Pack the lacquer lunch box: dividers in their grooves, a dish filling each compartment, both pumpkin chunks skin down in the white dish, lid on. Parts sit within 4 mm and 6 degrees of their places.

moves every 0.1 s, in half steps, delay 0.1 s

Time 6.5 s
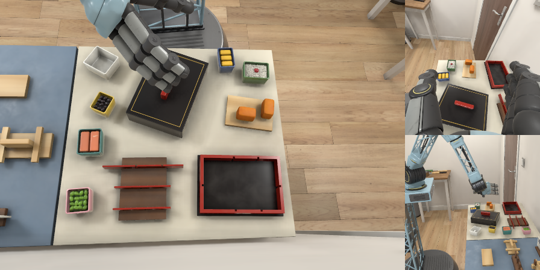C571 R497612336585550482487488402152t500408676i530590678m500590678r470590678e436477402

hold
R500496500
R500484500e500484500
R500470500e500468500
R500454500e500456500
R500446500e504448506
R500444500e506448506
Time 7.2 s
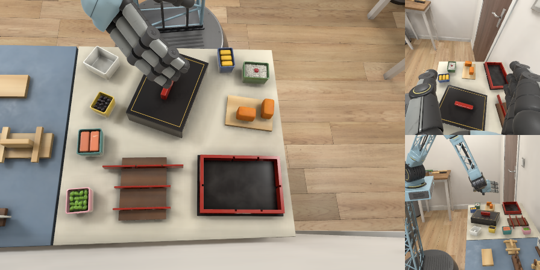C571 R497605336585550482487488402152t500408676i530590678m500590678r470590678e437468403

R502452502e502454502
R502458502e498458498
R500458500e498456498
R500456500e500456500
R500458500e500458500
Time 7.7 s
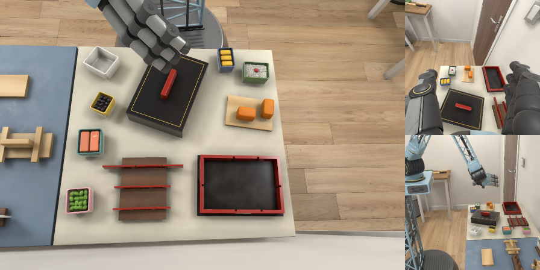C571 R497593336585550482487488402152t500408676i530590678m500590678r470590678e437456403

R500458500e500458500
R500458500e498458498
R500464500e496460494
R500476500e493472491
hold
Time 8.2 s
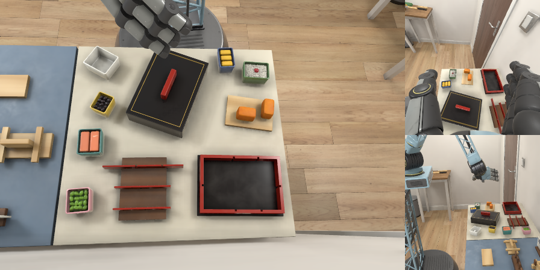C571 R497583336585550482487488402152t500408676i530590678m500590678r470590678e436447402

hold
hold
hold
hold
R496510494t500502500i500498500m500498500r500498500
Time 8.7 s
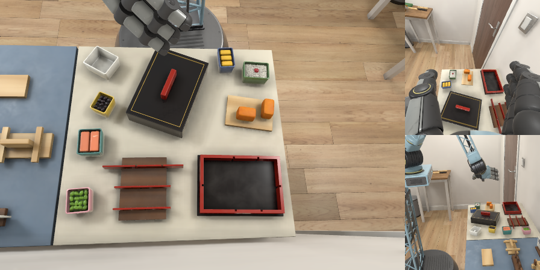C571 R497582336585550483487488402152t500408676i530590678m500590678r470590678e436447402

R493522485500500502500t500506500i500494500m500494500r500494500
R488540471501500508500t500509500i500491500m500491500r500491500
R485554461503500516500t500510500i500490500m500490500r500490500
R483562455504498524500t500510499i500490499m500490499r500490499
R484564453504498530500t500508499i500490499m500490499r500490499
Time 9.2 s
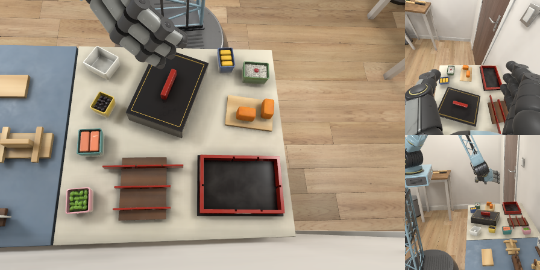C571 R494591330581556484488488401138t500418677i530579679m500579679r470579679e437452395

R482564450504500532500t500507500i500489500m500489500r500489500
R484566451504500532500t500506500i500489500m500489500r500489500
R484566453503498534500t500507500i500489500m500489500r500489500
R482566450501498534500t500508500i500489500m500489500r500489500
R484566453501500534500t500508499i500489500m500489500r500489500
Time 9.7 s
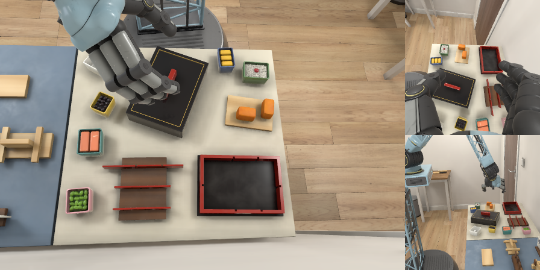C571 R489609317564576487493489401111t500428676i530562678m500562678r470562678e447458383

R484566453501500534500t500509499i500488500m500488500r500488500
R484566451501500534500t500509500i500488500m500488500r500488500
R484566451501498534500t500510500i500488500m500488500r500488500
R482566452501498534500t500510500i500488500m500488500r500488500
R484566453501500534500t500511500i500488500m500488500r500488500
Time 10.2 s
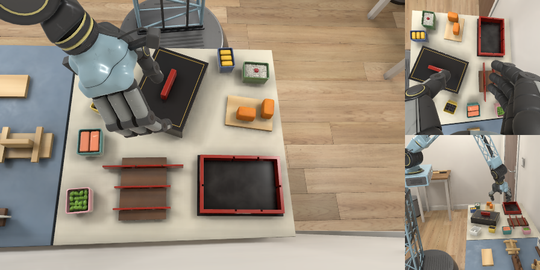C571 R484626305541591490497490401082t500440676i530545678m500545678r470545678e464466370

R484568453499500534500t500510500i500488500m500488500r500488500e604546452
R484568453499498536500t500510500i500488500m500488500r500488500e610554454
R486570453499498536500t500511500i500488500m500488500r500488500e612562456
R485570455499498534500t500512500i500488500m500488500r500488500e609570460
R485570459498500530500t500512500i500488500m500488500r500488500
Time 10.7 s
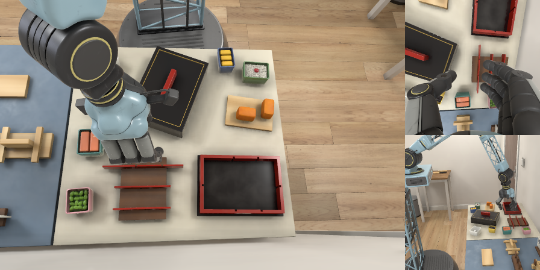C571 R480644292514599491501490400050t500455676i530528678m500528678r470528678e489481359

R487568465498500524500t500512500i500495500m500495500r500495500
R490554477499500514500t500512500i500495500m500495500r500495500
R495538488499500508500t500512500
R496518498t500512500
Rt500502499i500498499m500498499r500498499
